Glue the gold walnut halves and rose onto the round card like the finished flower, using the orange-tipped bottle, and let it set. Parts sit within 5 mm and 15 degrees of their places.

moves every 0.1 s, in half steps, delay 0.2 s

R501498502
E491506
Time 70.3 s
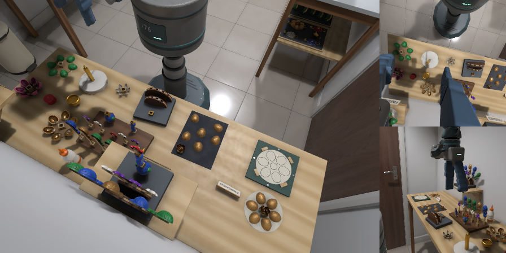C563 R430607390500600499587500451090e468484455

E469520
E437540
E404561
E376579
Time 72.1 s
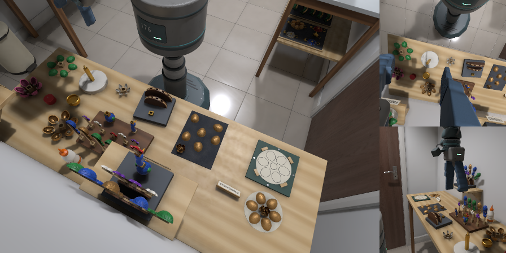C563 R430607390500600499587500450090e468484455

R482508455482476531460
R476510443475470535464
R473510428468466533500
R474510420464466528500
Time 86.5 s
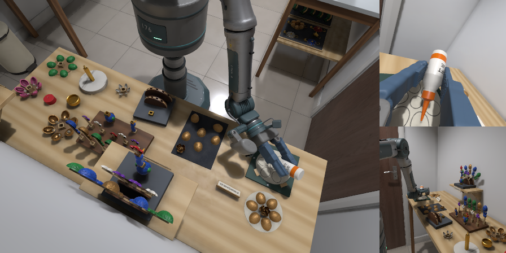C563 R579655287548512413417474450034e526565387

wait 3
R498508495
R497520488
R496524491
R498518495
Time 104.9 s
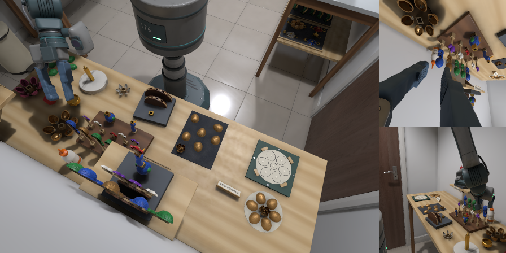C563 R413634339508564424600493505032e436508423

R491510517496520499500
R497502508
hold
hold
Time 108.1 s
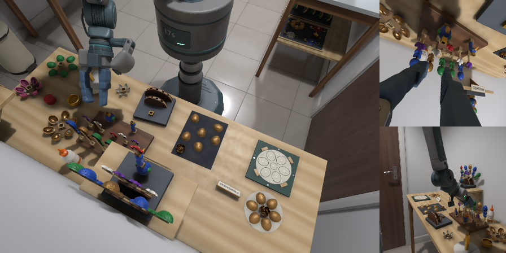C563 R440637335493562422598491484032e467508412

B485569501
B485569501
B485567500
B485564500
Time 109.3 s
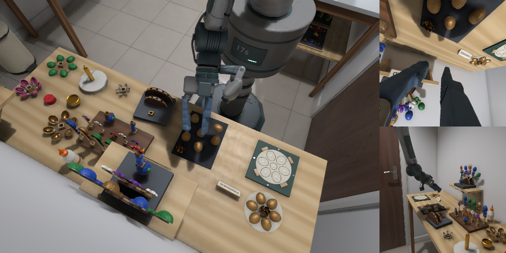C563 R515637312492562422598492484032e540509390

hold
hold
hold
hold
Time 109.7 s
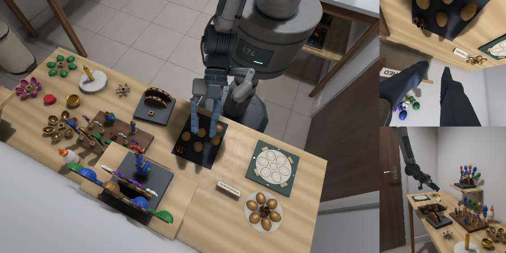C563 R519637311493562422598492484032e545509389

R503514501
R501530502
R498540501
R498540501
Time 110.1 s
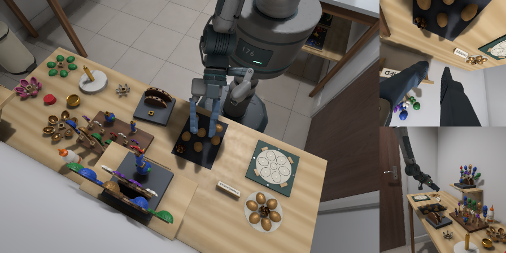C563 R519638311493562422598492484032e544509388

R501542502
R501540502
R501540502
R500540500500502500500
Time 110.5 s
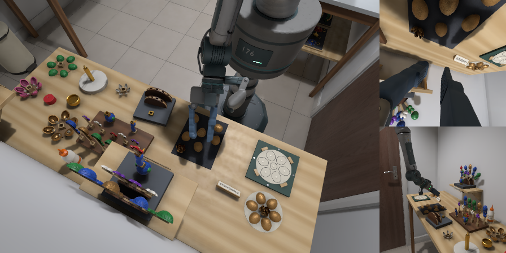C563 R518648311493562422598491484032e539517383

R500542500
R500542500
R501536502
R501528502
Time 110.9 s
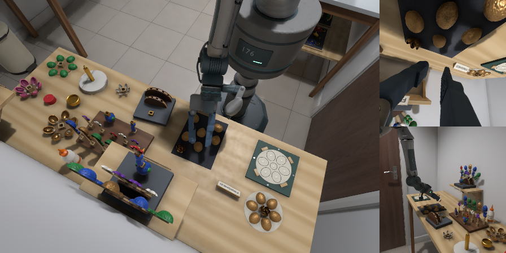C563 R518657311492562422598491483032e536524378

R501516502
hold
hold
hold
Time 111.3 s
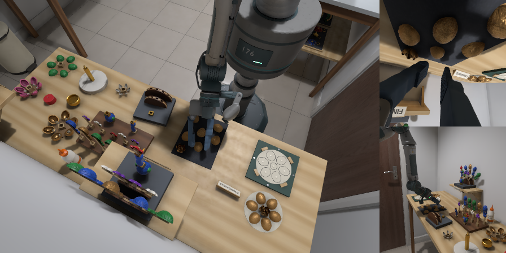C563 R517664311492562422598491483032e533530375

hold
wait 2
R497512503
R496526506
R496528506
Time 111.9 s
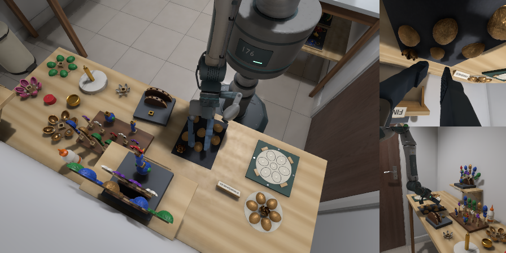C563 R517664311492562422598491483032e533531375

R497520503
R501510502
R503506501
hold
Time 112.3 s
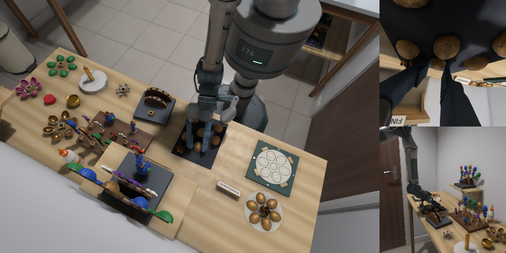C563 R516670312492562422598491483032e531536374

hold
R501500502500500500487
hold
hold
hold
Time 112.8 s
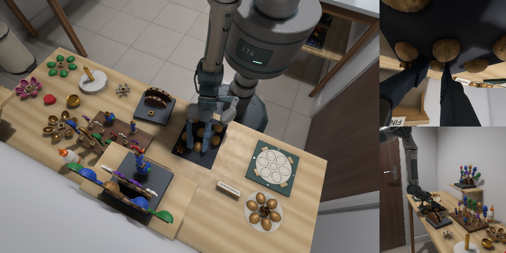C563 R516670312492562422598492483032e530537373

hold
hold
R503480501
R504460501
R512448498
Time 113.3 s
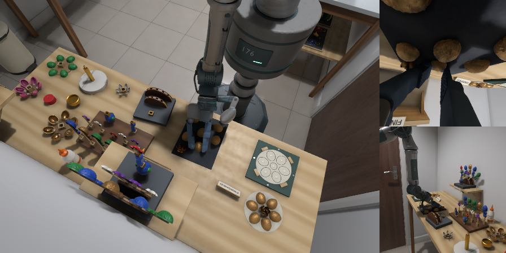C563 R516670312492562422598491483026e530537373

R523452492
R552470479500498500500
R579488467
R597496461501498502500
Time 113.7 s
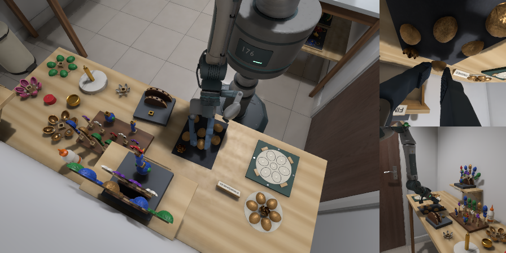C563 R519662311492562422598491483026e535528376

R600496460500496500500
R600496460
R599498461498496501500
R599498461
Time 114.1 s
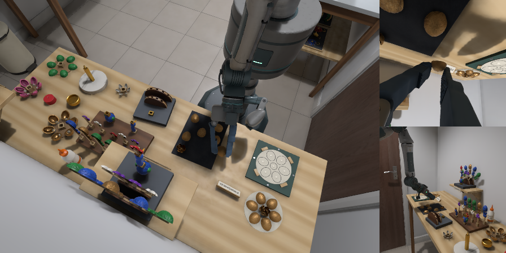C563 R537660303493562422598492485026e549526368

R599496460500498500500
R599496461500496500500
R595496462
R580500468
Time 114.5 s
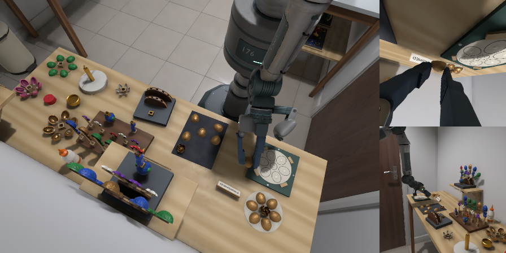C563 R558660294494562422599492486026e567527361

R566502475499498498500
R547506482
R530510489
R515508496
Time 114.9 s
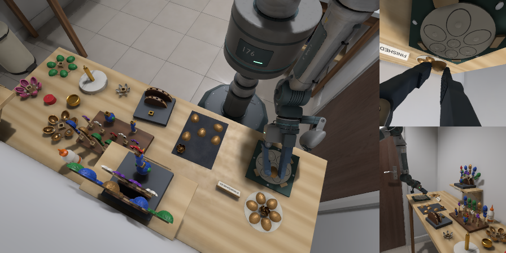C563 R577661286496562422599492488026e581528358

hold
hold
hold
hold
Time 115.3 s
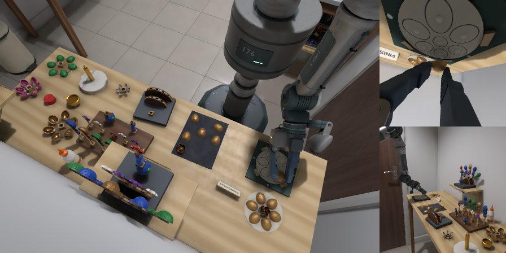C563 R581663285496562422599491489026e584530356

hold
R499496502
R497496503
hold
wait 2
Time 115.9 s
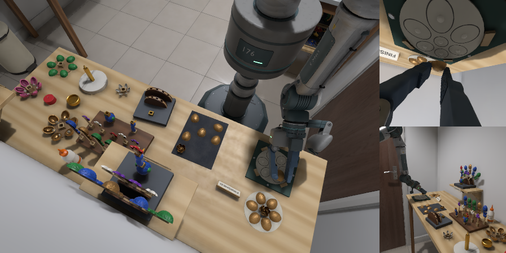C563 R581662285496562422599491489026e584530356

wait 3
R501508502500506500500
R500520500500512500500
R500524500501510502500
R498518501
R499510503
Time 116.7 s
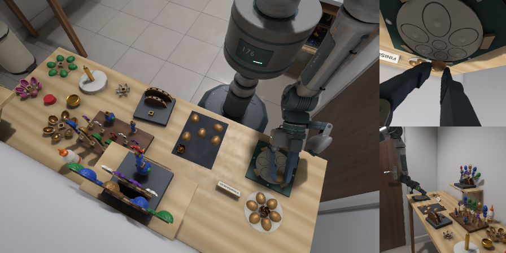C563 R581665285493562422598491484026e586532355

R501506502
R501504502
hold
R499498503
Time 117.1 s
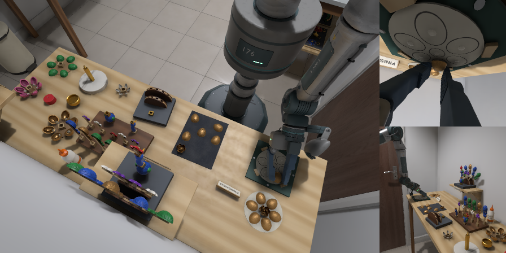C563 R581668284491562422598492483026e587535353

hold
hold
R499498503500502500510
R499498503500502500504
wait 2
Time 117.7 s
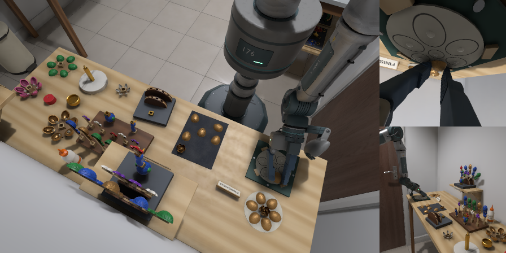C563 R581669284491562422598492482026e587535353

R501488502
R501470502
R489458512497502499506
R469462528500510500500
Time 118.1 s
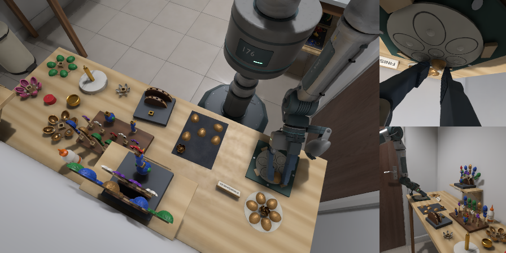C563 R581667284491562422598492482030e587535353

R446476543500518500500
R426488557500522500500
R414498568500526500500
R412498570500528500500
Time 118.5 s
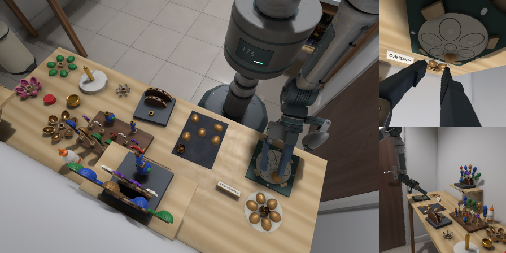C563 R573661291484562423596492473036e585528357

R412500572503530501500
R412500571503530501500
R412500570500528500500
R411498571500528500500
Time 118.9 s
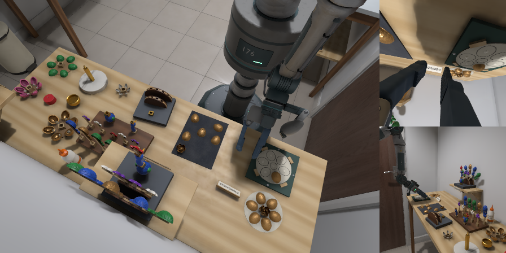C563 R554662305469563429589492454036e576526359

R411498571501528502500
R413498571501530501500
R413500569501530501500
R414500568501528498500
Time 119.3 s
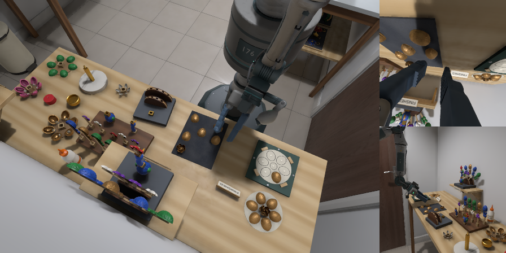C563 R535662320456564437578492438036e565526362

R421500565501526498500
R434502556502522501500
R449506543502514501500
R465512531
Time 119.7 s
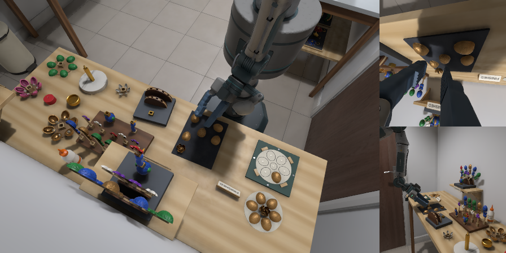C563 R517662334445565447564492424036e554526366

R480512519500504500500
R493506508499502502500
hold
hold
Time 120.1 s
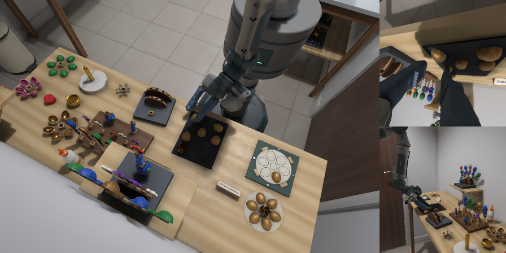C563 R510665340442565450560492420036e546528368

hold
hold
hold
hold
R502498501
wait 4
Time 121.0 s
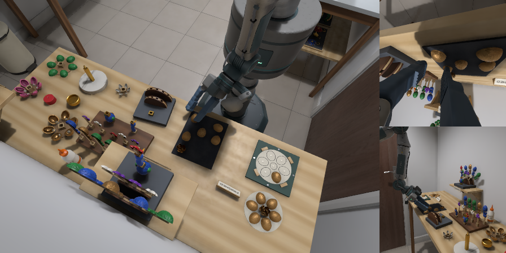C563 R511665339442564450560492421036e546529368

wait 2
R502508501
R502518501
R502522501
R501518503
R501512503
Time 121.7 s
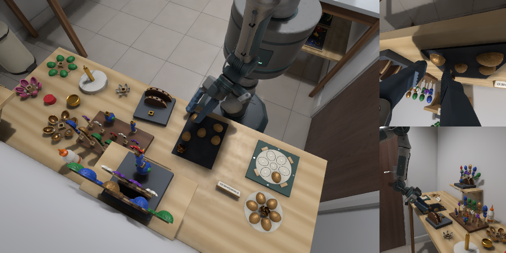C563 R511668339442564450560492421036e546531366

R502506501
hold
hold
R501498503500498500490
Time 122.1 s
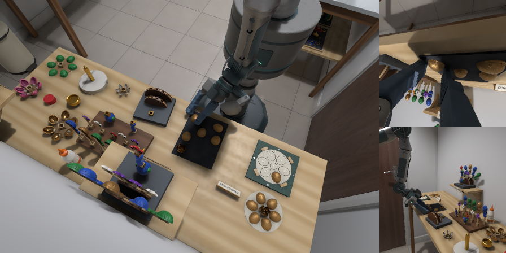C563 R511670339442564450560492421036e545535365

R501498503500498500490
R501498503500500500488
hold
hold
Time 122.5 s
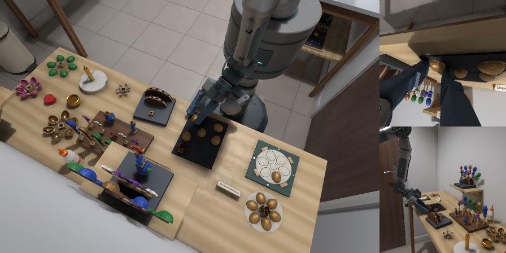C563 R511670339442564449561492421030e544535365

hold
R500478500
R503460499500498500500
R510452494500490500500
R521458487500478500500
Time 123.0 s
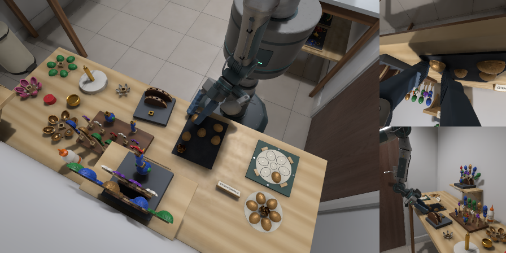C563 R511669339442564450561492421030e545533365

R536474472500460500500
R548490462498446499500
R554496459498440499500
R557498461499440499500
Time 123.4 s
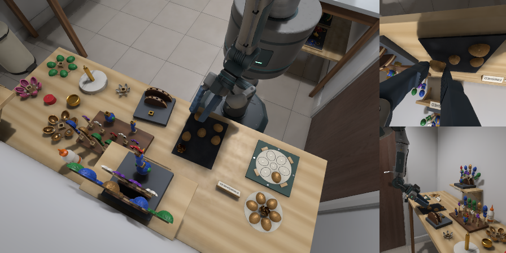C563 R515661336451564441573493432030e545525371

R558496461499440498500
R558498461499438498500
R556498461499438498500
R556498462499438498500
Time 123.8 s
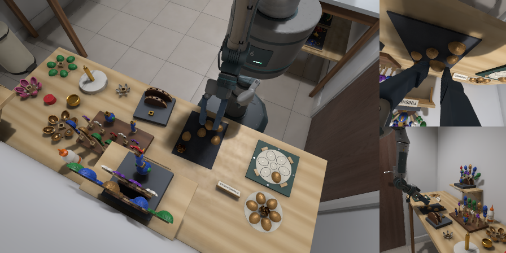C563 R527661327480564426594493468030e540525375

R559496463500438498500
R558496464500438498500
R557498464500438498500
R555498464500440500500
